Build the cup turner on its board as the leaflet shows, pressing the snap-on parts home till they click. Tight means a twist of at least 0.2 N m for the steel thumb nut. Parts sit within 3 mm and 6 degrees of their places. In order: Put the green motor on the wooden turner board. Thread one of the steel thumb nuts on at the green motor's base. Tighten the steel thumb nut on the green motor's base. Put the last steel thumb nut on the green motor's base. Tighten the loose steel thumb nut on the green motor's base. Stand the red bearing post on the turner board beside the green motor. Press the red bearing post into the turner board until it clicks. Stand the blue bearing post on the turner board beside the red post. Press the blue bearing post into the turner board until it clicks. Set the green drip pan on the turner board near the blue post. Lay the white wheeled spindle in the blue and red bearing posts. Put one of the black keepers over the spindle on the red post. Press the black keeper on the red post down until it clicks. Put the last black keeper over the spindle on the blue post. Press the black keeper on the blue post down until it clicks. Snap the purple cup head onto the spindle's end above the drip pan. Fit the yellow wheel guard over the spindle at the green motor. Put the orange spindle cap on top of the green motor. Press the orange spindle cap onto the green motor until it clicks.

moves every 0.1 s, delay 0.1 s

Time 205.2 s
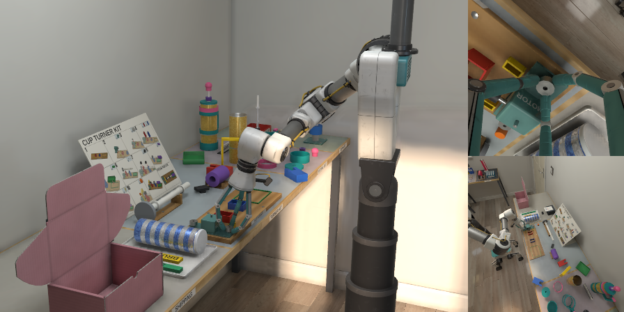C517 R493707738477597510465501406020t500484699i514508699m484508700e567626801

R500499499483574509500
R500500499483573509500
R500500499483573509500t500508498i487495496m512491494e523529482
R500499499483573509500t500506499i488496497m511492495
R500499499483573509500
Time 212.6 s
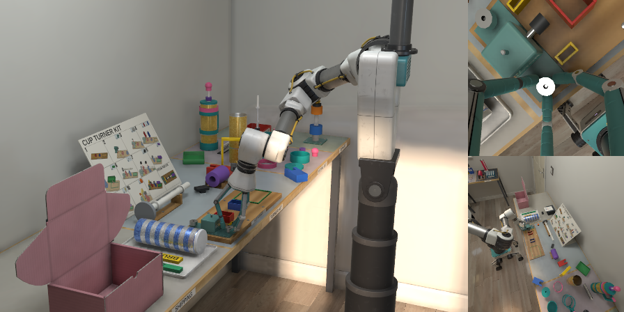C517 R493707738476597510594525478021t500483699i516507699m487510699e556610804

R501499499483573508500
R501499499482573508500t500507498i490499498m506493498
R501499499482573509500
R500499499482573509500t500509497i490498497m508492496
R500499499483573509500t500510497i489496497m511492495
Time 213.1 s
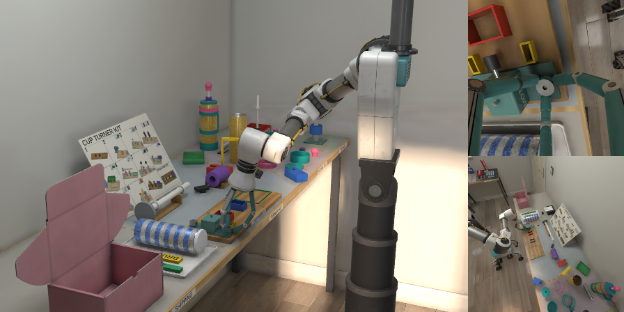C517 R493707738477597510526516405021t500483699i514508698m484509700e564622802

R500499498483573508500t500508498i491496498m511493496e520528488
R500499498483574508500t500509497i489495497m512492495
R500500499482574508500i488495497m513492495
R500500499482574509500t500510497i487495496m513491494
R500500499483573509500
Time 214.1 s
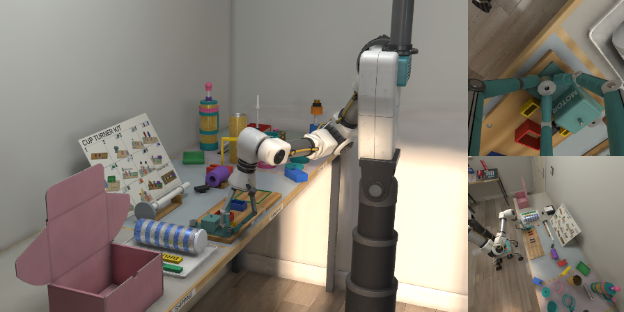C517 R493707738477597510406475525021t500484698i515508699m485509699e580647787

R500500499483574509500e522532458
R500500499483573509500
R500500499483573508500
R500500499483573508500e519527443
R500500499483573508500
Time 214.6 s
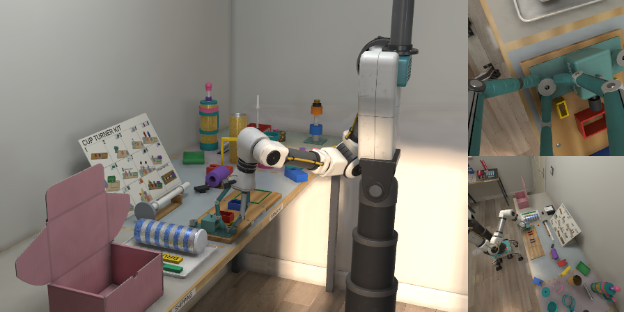C517 R493707738477597510478485596020t500484699i515509700m486509698e589661769

R500500499483573509500e515521436
R501500499484570508500i485495494m511491496
R500499499486564508500e508514430
R500500499489550506500e504509434
R501500499494530504500
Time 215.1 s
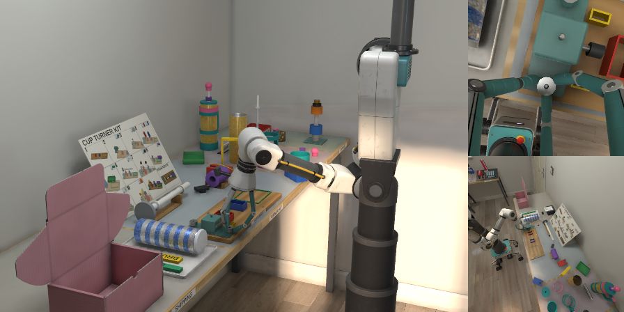C517 R493707738476597510568509573020t500484699i515508699m486509698e594669742

hold
Rm509491498
R500499499500501500500
hold
hold
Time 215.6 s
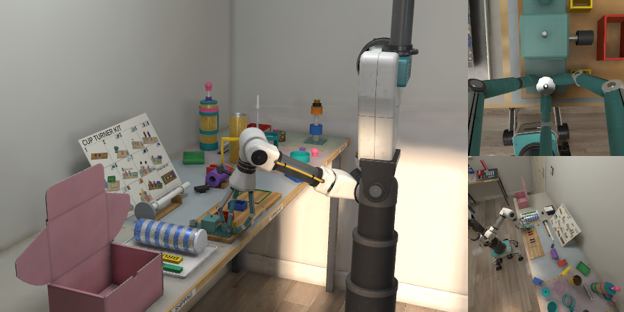C517 R493707738477597510580513559020t500483699i515508699m486508698e595670731

R500499499501499501500t500508497i489497496m507494498e501500495
R500498499501496500500t500503499i496499499m503498499e501500492
R501496499503488499500t500499500i501500500m500501500e501500495
R500495499506477498500t500499500i501501500m499501500
R500495499510460496500t500498500i502501500m499501500
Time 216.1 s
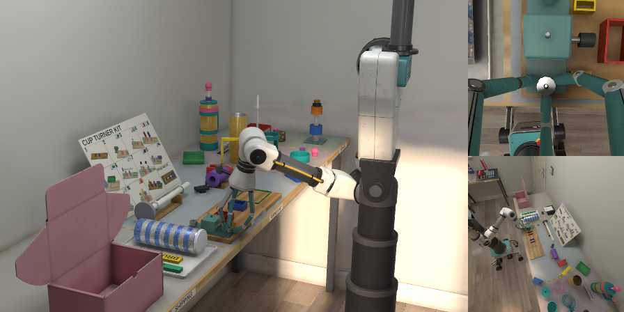C517 R493707738477597510576512564023t500482700i516509699m485509698e594670729

R500496499514445495500t500498500m498501500e499495555
R500497499516435493500t500498500e496489575
R501499499517430492500
R502499500517429492500e490478576
R502500499517428491500m501500500
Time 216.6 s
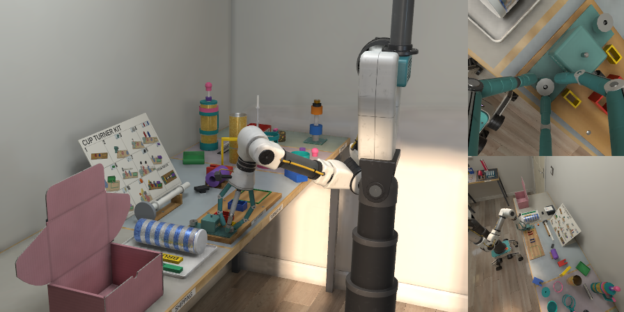C517 R492706738476596511506490599028t500479700i518510699m482510698e593668750

R502499499516428491500t500499500i501500500m501500500
R501499499516428491500i501501500e484469559
R501499499516429492500m499501501
R501499499517429492500
R502499499517429492500
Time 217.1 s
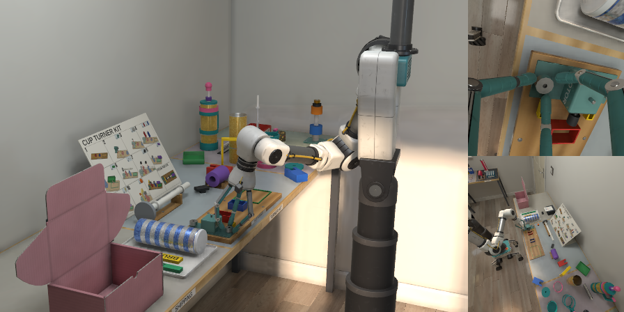C517 R493706738476597511419474553030t500478700i519510699m482510699e586657775

R501499499517428492500
R501499499517428492500e480464538
R501499500517428491500
R501499500517429491500e482469527
R501499499517429491500
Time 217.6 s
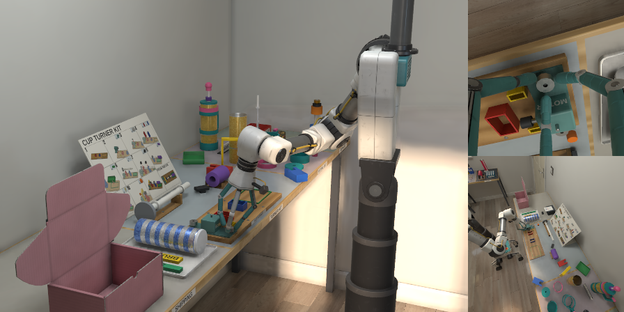C517 R493706738476597511413483454030t500478700i519511699m481511699e578643790

R501499499517428492500
R500499499517428492500
R501499499517428492500
R501499499518428492500
R501499499518428492500
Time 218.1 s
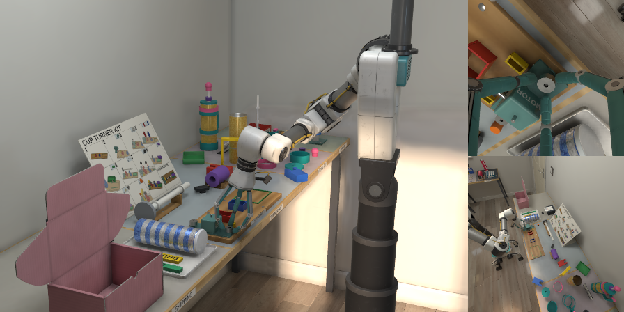C517 R493706738476597510493509401030t500478700i519511699m482511699e570632798

R501499499518428492500
R500500499517428492500
R500501499517429492500
R500502499516435493500
R501503499514444493500
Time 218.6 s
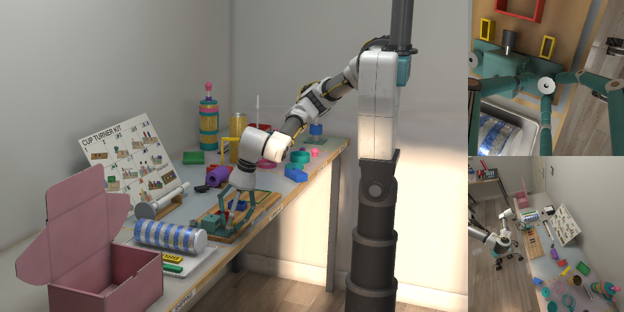C517 R493706738476596511580526445030t500478700i519511699m482511699e563621803

R501503499509462495500
R501501499505479497500
hold
hold
hold
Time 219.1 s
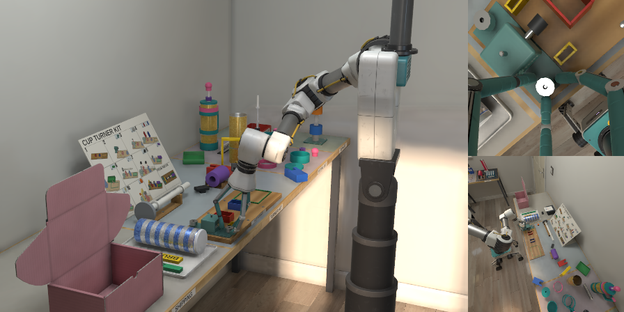C517 R493707738477597511596525486030t500478700i519511699m482511699e559615804

hold
Rt500505500i496498500m504498500
hold
Rt500505500i496498500m504498500
Rt500500499i496498500m500499500
Rt500504498i495497498m505497498
Rt500509497i490494496m510494496
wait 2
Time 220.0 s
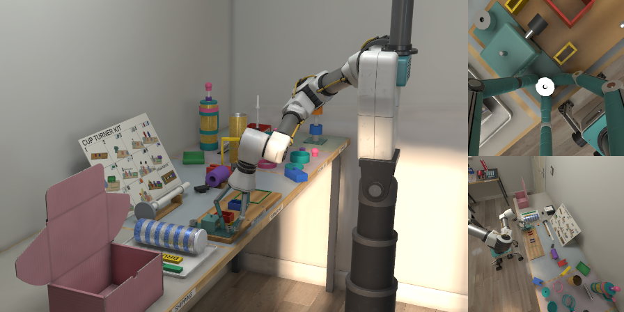C517 R493707738477597510596525486022t500482699i515508699m485509699e559615804

R501499499499504501500
R501499499497512502500
R500499499494524502500
R500499499491538502500
R499499499489543500500e506510497
R499499500489540497500i490496497m507493497
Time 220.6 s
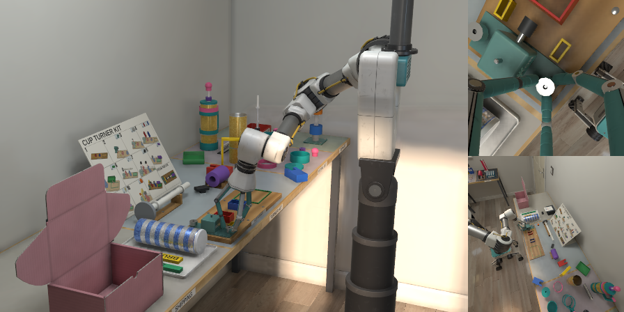C517 R493707738477597510590525464022t500483699i515508699m486510699e561618803

R499499500492529496500
R499499499495517497500i489499497m506490497
Rt500508498i487499497m508489497
Rt500509497i486499496m510488496
Rt500510497i484498495m511488495
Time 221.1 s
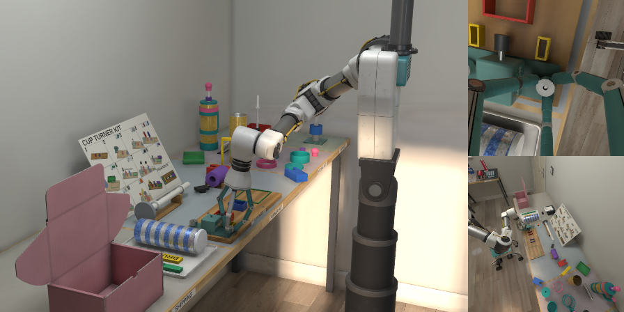C517 R493707738484598507570516431021t500483699i516506699m486510699e561619802

hold
hold
hold
R500499499499508501500
R500499499498515502500i484499495
R501499499497521502500
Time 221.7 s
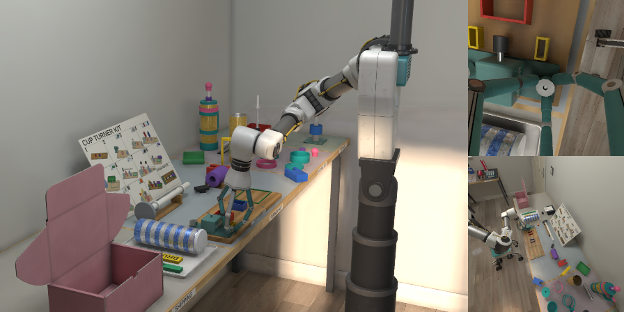C517 R493707738484599507567516428021t500483699i515507699m486509699e561620802

R501499498496524502500
R500499498496525502500
R500499499496525502500
R500499499496525502500i484500496m510487495
R501499499496523502500
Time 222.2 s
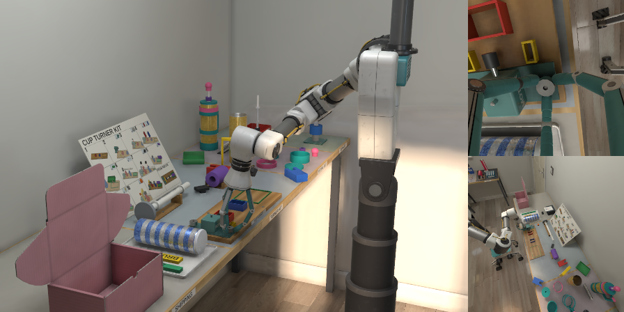C517 R493707738484598507540513409020t500484699i515507698m486510699e563623801

R500499499497517501500
hold
hold
Ri483501496m510485495
hold
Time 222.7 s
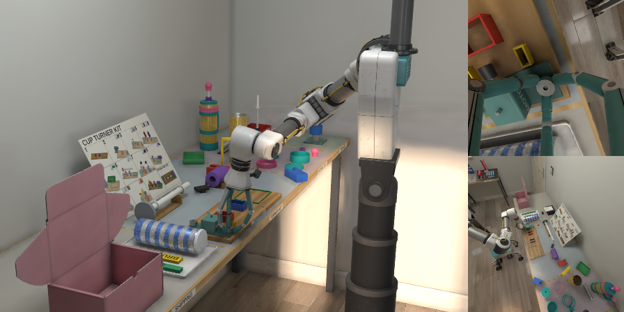C517 R493707738485599507523510403020t500484699i515507699m486510699e565625800

hold
Rt500518494i472495490m519480490
Rt500528488i460488481m532473481
R501499499500505501500t500530487i458486480m534471479
R501499498499512501500
R501499498497519502500t500530487i457485479m536470477
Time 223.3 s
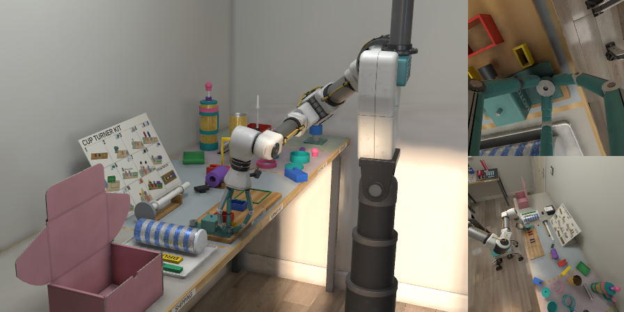C517 R493708738485599507522510403019t500485698i514508698m486509699e565626800

R501499498496523502500t500531487i456485479m537470477
R501499498496525502500i456485478m537469477
R501499498496525502500
R500499498497521502500
Ri455487479m535468477
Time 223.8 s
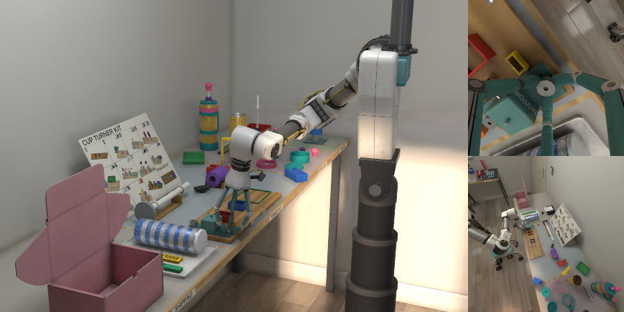C517 R493708738485599507493506400018t500485698i515507698m487510699e567629799

R501499498499507501500
Rt500530487i455490479m533466477
Rt500530488i457491480m533465477
Rt500529488i457492481
Rt500522492i471489487m528478485
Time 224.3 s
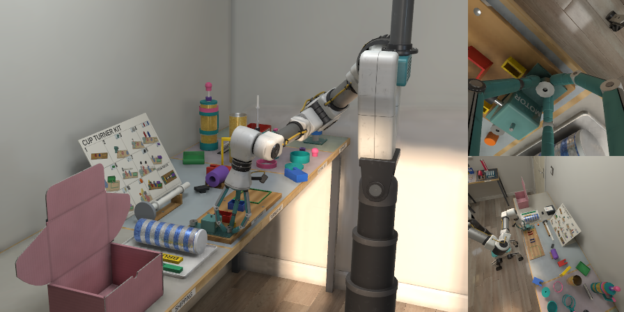C517 R493708738485599507482504402018t500485698i513505698m487511699e568630798

R499499499501497500500t500508498i489498497m509490497
R499499499502493500500t500499500i500501500m499500500
R499499498502489500500t500499500i500501500
R499499498502489499500t500499500i501501500m498500500
R499499499501491499500t500499500i500501500m498501500
R500499499501495500500
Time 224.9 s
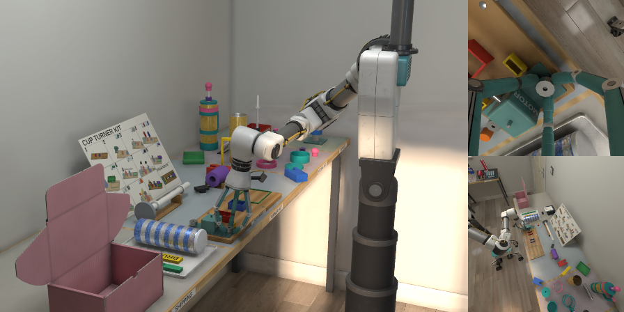C517 R493708738484599507491506401023t500482699i516506698m485512699e567629798

Rt500500499i499501499
Rt500500499
hold
Ri499501500
hold
hold
Rt500499500i500501500m499501500
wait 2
R501498499501498501500i501500500
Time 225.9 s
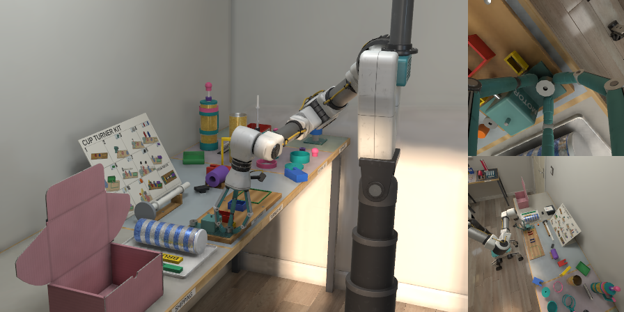C517 R493708738484598507495506400028t500480698i517508698m483514700e567629799

R501498499503488500500
R501498499505475499500i501500500m499500499
R500498499507460497500t500498501i502502501m498499500
R500499499509449496500t500497501i502503501
R500499499509447495500t500497501i502503501m498498500e487476510
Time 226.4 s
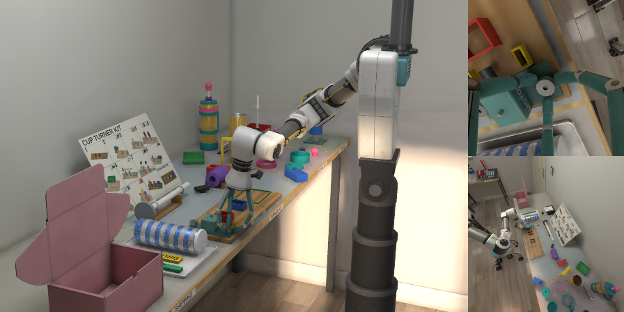C517 R493707738483598508524512404030t500479698i519509698m481514699e566627800

R501500499507452495500m499499500
R501500499505467496500m499499500
hold
R501499498501493499500
hold
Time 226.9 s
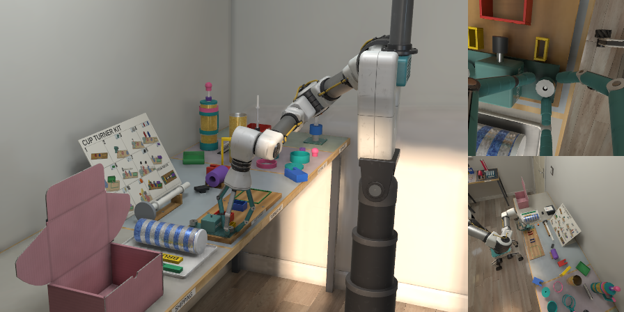C517 R493708738484599507569516430033t500477699i520511699m480512699e561620802

hold
hold
Rt500504500i496498500m504497500
R499498499
hold
Rt500504500i496498500m504498500
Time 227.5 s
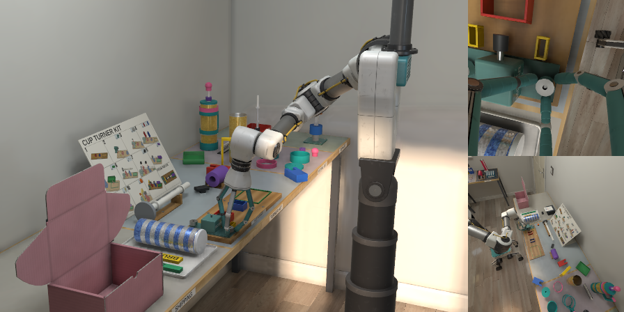C517 R493708738485599507570516430026t500480699i517509699m483509699e561620802

Rm504498500
Rt500504500i501500500m504498500
Rt500502499i496497498m504498498
Rt500506498i490494496m509495496
Ri489493496m509494496
Ri490494497
Rm509495497
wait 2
Rt500512496i483490494m517491494
Rt500520492i473484488m527485488
R500499499499504501500t500523491i471483486m530484486
R501499499498513502500
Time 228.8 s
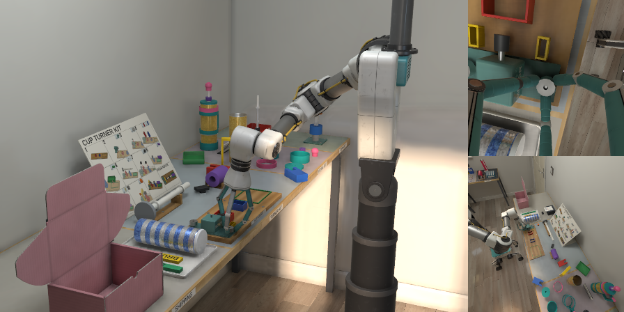C517 R493708738485599507570516430020t500484698i514509699m486508699e561619802

R501499499497520502500i471482486m530484486
R501499499496525502500i470482486m530482486
R501499499496527502500i469483486
R501499499496528502500i467485486m527480486
R501499499496528502500t500525490i462486483m529477484
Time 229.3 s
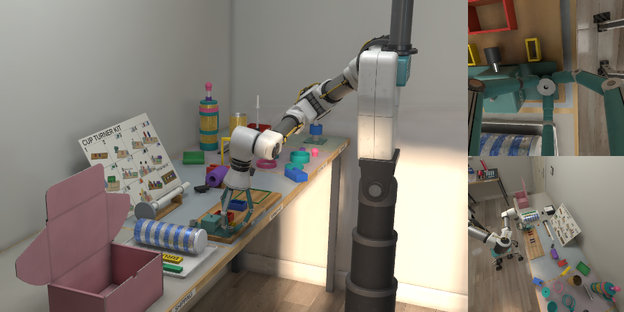C517 R492708738484599507546513412019t500484698i517505699m489510699e563622801

R502499499496528502500t500528488i457486480m531473481
R502499499497523502500t500531486i453486477m533470478
R502499499498515501500t500530487i452488478m530468479
Ri453491479m529465479
Ri455493480m529463478
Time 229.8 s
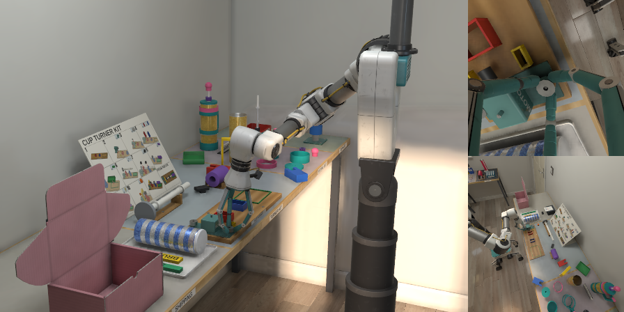C517 R493708738484599507516510402018t500485698i515501698m491514698e565626800

Ri456495480m529462478
Rt501529488i455496481m528461479
R500498498500501500500t501529488i455497481m527460479
R500498498499506501500
R500498498498513501500t501529488i455499481m526459478
R500498498498518502500t501529488i455500481m525458478
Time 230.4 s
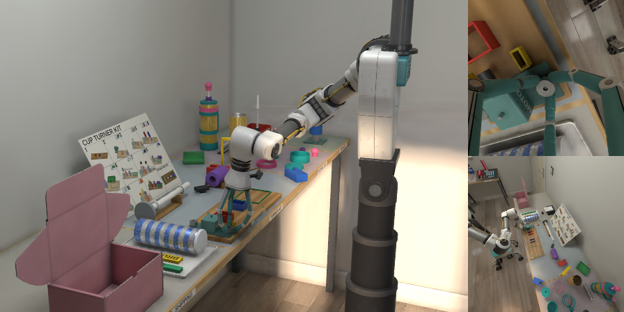C517 R493708738485599507512509401018t500485698i515501698m491513699e565627800

R500498498497520502500t501528488i455502482m525457478
R499498498497521502500t501528488i455504482m523455478
R499498498497520502500t501528488i455506482m523454477
R499498498498515501500t501528489i456508483m522454478
Rt501527489
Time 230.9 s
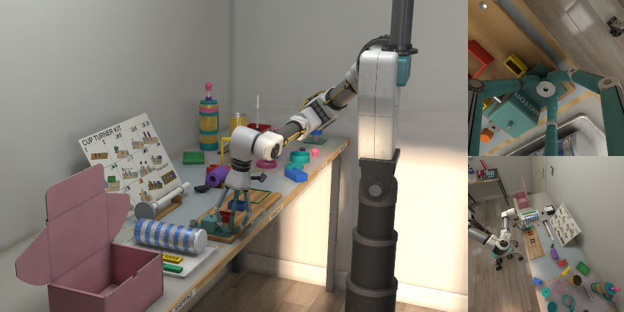C517 R493708738485599507486505401018t500485697i514499697m492515698e567629798

Rt501527489i459509485
Rt501527489i461510486m521454479
Rt501526489
Rt501526490i462510486m521455480
Rt501513495i480504494m511476492
Rt500500501i500499500m501500500
Rt500499500i501500500m500501500
